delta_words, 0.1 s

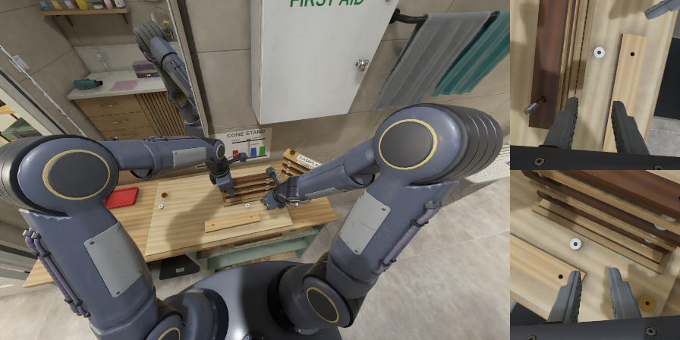R 42 608 363, -38 85 37, 72 1 70, 27. L -97 563 380, 16 99 5, 28 0 -96, 34. Base. Camera 743, 0 76 65, 100 0 0

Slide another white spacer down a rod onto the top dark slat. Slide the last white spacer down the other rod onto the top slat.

R left 9 down 5 near 1 cw 2 L left 14 down 3 near 5 ccw 1 tipright 1 B500500500
